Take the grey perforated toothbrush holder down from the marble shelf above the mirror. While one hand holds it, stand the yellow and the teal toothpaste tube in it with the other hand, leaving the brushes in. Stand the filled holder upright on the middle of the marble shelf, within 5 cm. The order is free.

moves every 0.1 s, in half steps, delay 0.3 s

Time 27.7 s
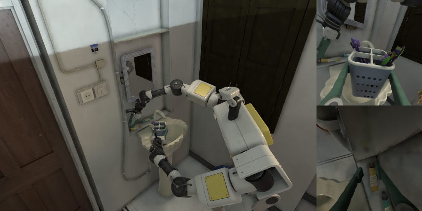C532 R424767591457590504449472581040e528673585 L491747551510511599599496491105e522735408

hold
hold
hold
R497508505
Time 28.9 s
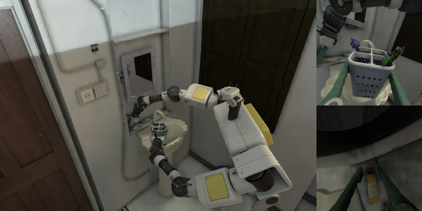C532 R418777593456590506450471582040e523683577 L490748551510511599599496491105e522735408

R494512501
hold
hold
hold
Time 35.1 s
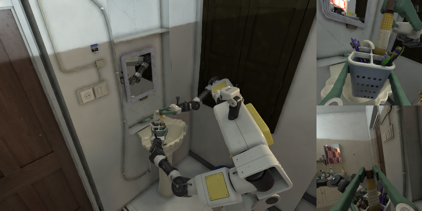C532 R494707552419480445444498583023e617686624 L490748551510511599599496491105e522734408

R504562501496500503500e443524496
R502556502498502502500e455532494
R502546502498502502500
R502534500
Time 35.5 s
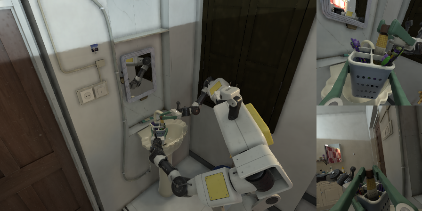C532 R495720552420478445444499583023e605687624 L490748551510511599600496491105e522734408

R502522500500500500512
R500510500
hold
hold
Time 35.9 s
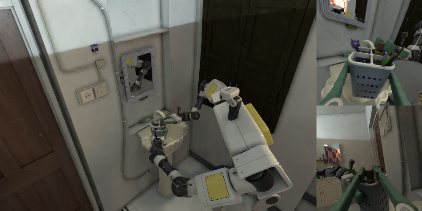C532 R496730553420476446444499583023e597693623 L490748551510511599600496491105e522735408

hold
hold
R514496510
R524490525504500497500
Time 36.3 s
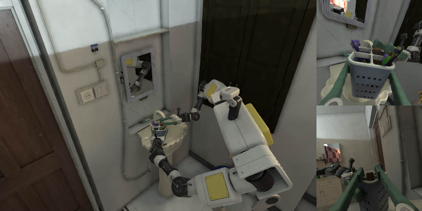C532 R496732553420476446444499583035e596694623 L490748551510511599600496491105e522735408

R522488541509502495500
R509492553519504489500
R482502559528506484500
R456508563535508479500
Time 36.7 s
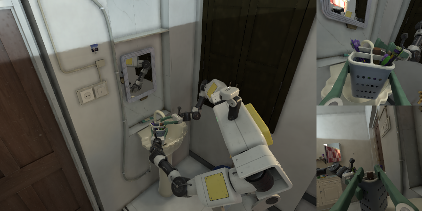C532 R498731555419477446444498583035e601692624 L490748551510511599599496491105e522735408

R443514566541510474500
R439516567543510472497
R437518567543510472500
R436522565540512470500
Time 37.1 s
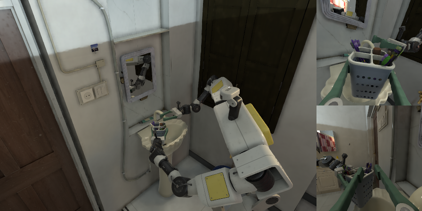C532 R496730566416493446447490584035e615683624 L490748551510511599600496491105e522735408

R439524559540512466500
R443526554537512463500
R446526550535512463500
R449528543531512463500
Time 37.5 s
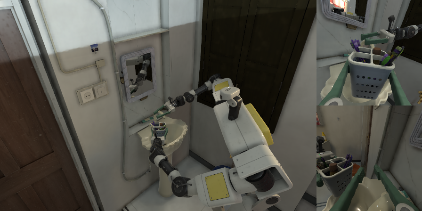C532 R480735583414529457450472582032e617680624 L491748551510511599600496491105e522735408

R453530539529512460500
R452532535528512458500
R452534533528512458500
R452536533528514456500
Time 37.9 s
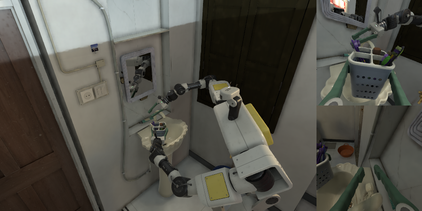C532 R468740594423559475448465578032e602682624 L490748551510511599600496491105e522735408

R456534530528514456500
R461532526527512460500e359466431
R463530525523510464500e372456423
R465532527520510469500e388460417
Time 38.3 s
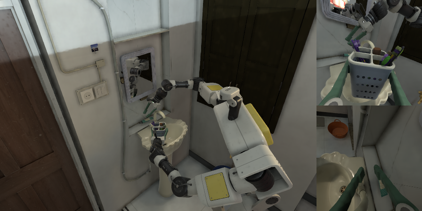C532 R458747602444583495444467576032e573683618 L490748551509511599600496491105e522735408

R469544526519508473500e395474412
R472554528517506479500e414490415
R474568530512504486500
R478566527509502493500
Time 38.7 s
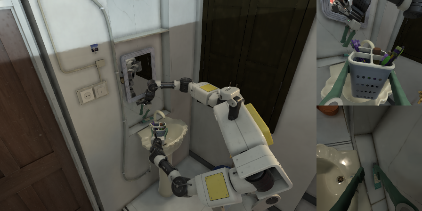C532 R451753607466593511441470575032e545676603 L490748551510511599599496491105e522735408

R485554522505500495500
R490532514
hold
R498502500502500502500
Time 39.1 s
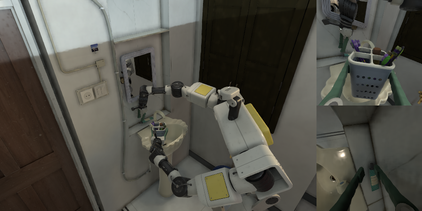C532 R444766614481596521439472574032e529678586 L490748551510511599600496491105e522734408

R500500500
hold
hold
R499508504502500502500
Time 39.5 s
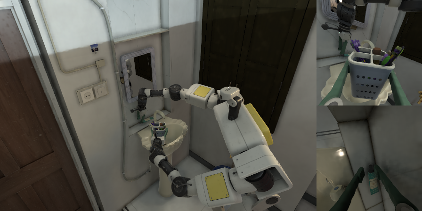C532 R443770616482596522439471574032e526681582 L490748551510511599599496491105e522734408

R495518509505502503500
R493530511505502503500
R492538513506500503500
R492536513
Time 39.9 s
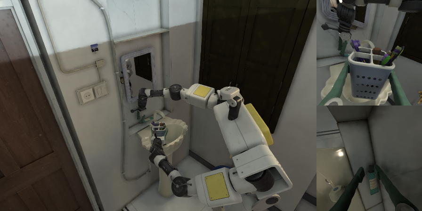C532 R443771616481595523439470574032e527681583 L490748551510511599599496491105e522734408

R493532509502500502500
R495524507
R497518505
R496510503
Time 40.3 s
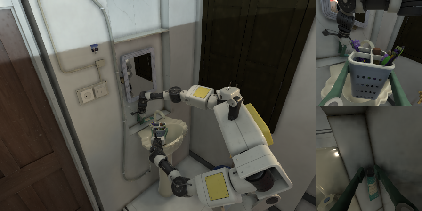C532 R441778618479594526440466573032e526686581 L490748551510511599600496491105e522734408

hold
hold
R498502502500500500468
hold
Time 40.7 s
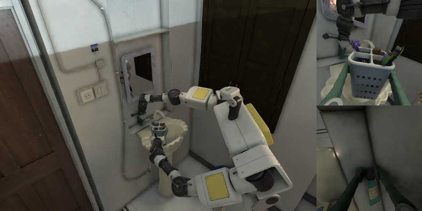C532 R440782620479594527441466573032e524690578 L490748551510511599600496491105e522734408

hold
hold
hold
hold
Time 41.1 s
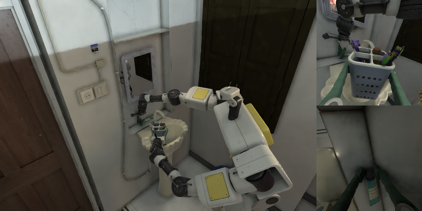C532 R440783620479594527441466573029e524690577 L490748551510511599599496491105e522734408

hold
hold
R503486495
R507468493
R511450490
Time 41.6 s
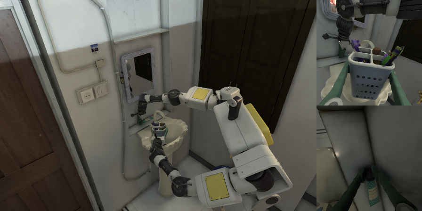C532 R440783620479594527441466573016e524690578 L490748551510511599599496491105e522734408

R512438484498500500500
R511428478497500505500
R511424474493500507500
R510420468489500510500e543454545
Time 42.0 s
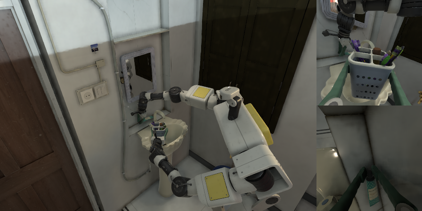C532 R441777618478594527441465573016e527685583 L490748551510511599599496491105e522734408

R509414464488500514500e549456548
R508410458486500518500e555466551
R506408455483500521500e555474547
R506408455481500521500e552480541
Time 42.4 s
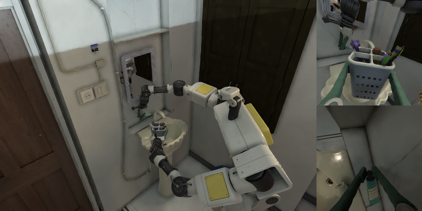C532 R443762614474594524442465574016e535676594 L490748551510511599599496491105e522734408

R506406455483500521500e551480535
R506406455483498521500e547484532
R506406455483498521500e544486526
R508408454483500521500e541484523
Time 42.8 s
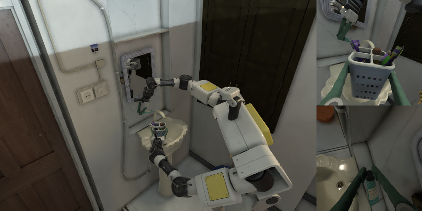C532 R445740603458590513449465578016e548669604 L490748551510511599599496491105e522735408

R510410452481500521500
R513414450481498521500
R519420449481498521500
R527428446479498523500
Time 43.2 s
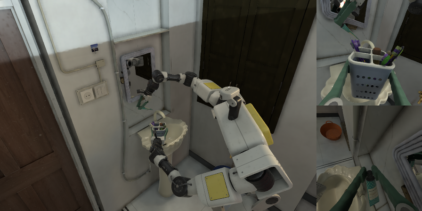C532 R446719593444583502454467582016e558666610 L490748551510511599599496491105e522734408

R533434443479496523500
R540440440479494523500
R546446435477494523500
R551452432475494524500
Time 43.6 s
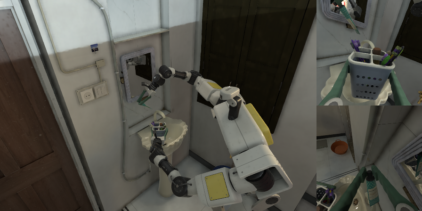C532 R451702582431572491459472587016e568666615 L490748551510511599599496491105e522734408

R557458432475494522500
R563464431473494522500
R567468428473494524500
R567470428473492524500
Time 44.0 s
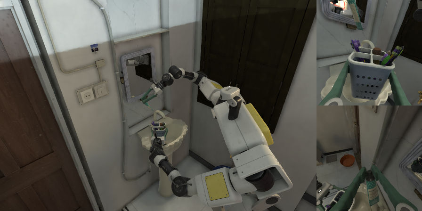C532 R460689568420555478461479590016e582671621 L490748551510511599599496491105e522734408

R563472431475492524500
R548488439478492519500
R529506450482494517500
R505528465486496512500
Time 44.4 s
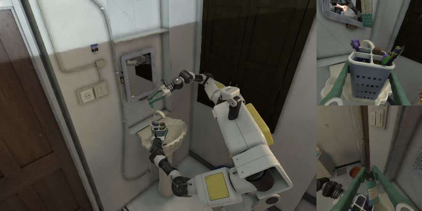C532 R475682552413535466461490591016e598676624 L490748551510511599599496491105e522734408

R489544479489496508500
R484544488493496505500
R487534494497498505500
R494518497
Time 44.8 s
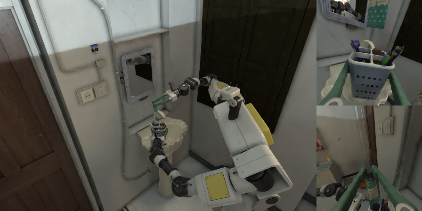C532 R482683541411519460458497591016e606679624 L490748551510511599600496491105e522734408

hold
hold
hold
hold
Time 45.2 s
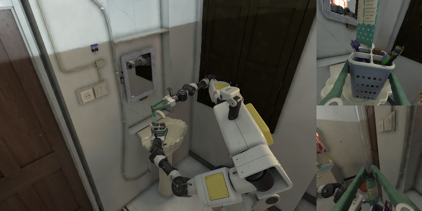C532 R479690539411515457457499590016e605680624 L490748551510511599599496491105e522734408

R500508500502500500500
R500516502
R502526502504500499500
R503534504504498499500
R502536502504498499500
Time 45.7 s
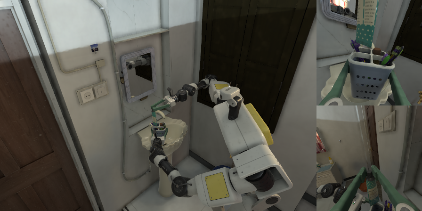C532 R479691540411515457457499590016e605680624 L490748551510511599599496491105e522734408

R502538502
R502542500
R502546500
R502552498504500497500
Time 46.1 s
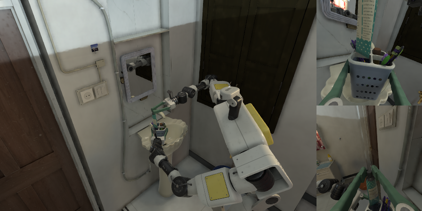C532 R479697540411517457456496590016e606681624 L490748551510511599600496491105e522734408

R500556498503500495500
R498560498503500494500
R498560500505500493500
R498554500507500493500
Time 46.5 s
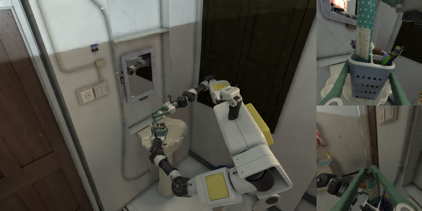C532 R479708540411518457456495590016e605682624 L490748551510511599600496491105e522734408

R498544500507500493500
R498536500507500491500
R498528500507500491500
R498522500509500489500
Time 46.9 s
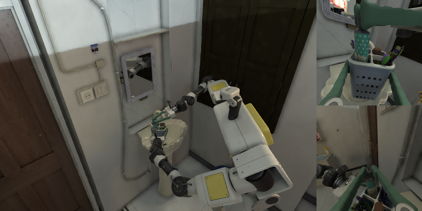C532 R479720540413524458455494589016e601684624 L490748551510511599600496491105e522734408

R496516499511502488500
R496510499511502488500
R497508496509500489500e478490499
R498506498507500491500
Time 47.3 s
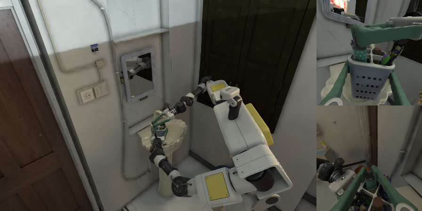C532 R478727540414531459455493589016e599685624 L490748551510511599600496491105e522734408

R498504500505500493514
R500502500503500495500
hold
hold
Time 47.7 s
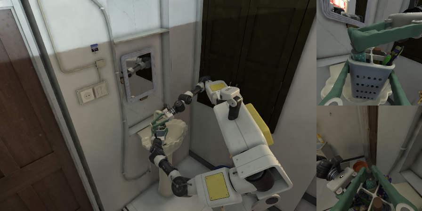C532 R477729540417541462455490589016e595683624 L490748551510511599599496491105e522734408

hold
hold
hold
hold
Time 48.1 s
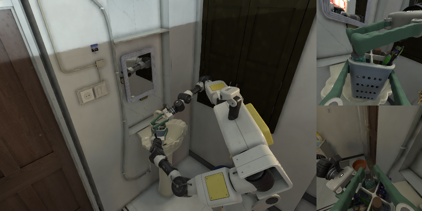C532 R477729540418543463455490588030e594683624 L490748551510511599599496491105e522734408

R506494501
R513486504
R519478507
R522470511500498500503
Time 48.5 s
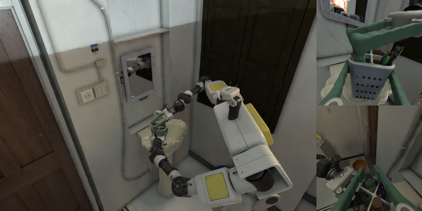C532 R477729540418543463455490588030e594683624 L490748551510511599599496491105e522734408

R524470513
R522470513498498500506
R520472513498496500500
R522474513498494500506 L500496500
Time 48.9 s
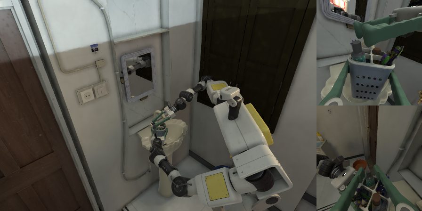C532 R481725541418543462454490588030e599682624 L490748551510511599599496491105e522734408

R522472513498494502500 L502492500
R520474515496494501507 L504488499
R518474516496492501500 L506484497
R519476518496490503510 L508478497500502500500
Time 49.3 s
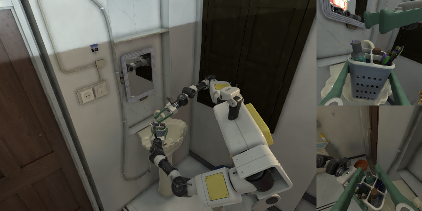C532 R485719544419542460452490587039e608681624 L490748551510511599599496491105e522734408

R517476518494490503500 L508472497500504500500
R517476518494490501512e532510498 L510468499
R517478518494488501500 L510466499500504500500
R515480520494486503514 L510466497
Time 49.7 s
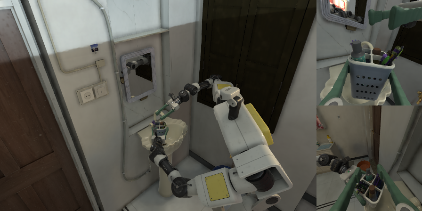C532 R490713548421540454447492584056e617681624 L492745551510511599599496490105e522734407

R515480522492486503500 L510464497500504500500
R515482520492486501516 L512466496
R515480520492484503500 L512464498502504500500
R515482520492484503514 L512464498502504500500
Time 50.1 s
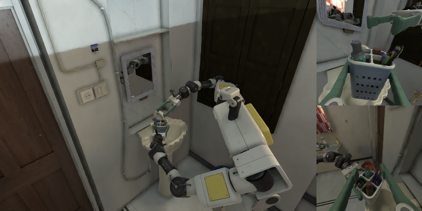C532 R494709551424537447441495580071e623682623 L493738550512511599599496488105e520732406

R515484518492486501500 L510466499500504500500
R513486518494486501510 L510466497500504500500
R512488516494484503500 L510464497e496492503
R514492516492484503507 L510466497500504500500
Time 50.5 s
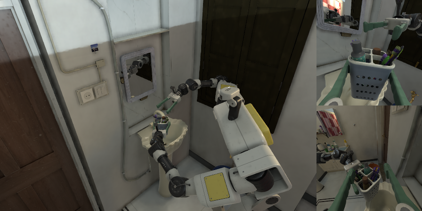C532 R497704557431532435431498572099e627683622 L496730549515510598599496485105e518730405

R514494514492486503500 L512466498
R514496514492486503505 L512464498502504500500
R514500510492484503500 L512464496
R514502510492486501503 L510464497500504500500
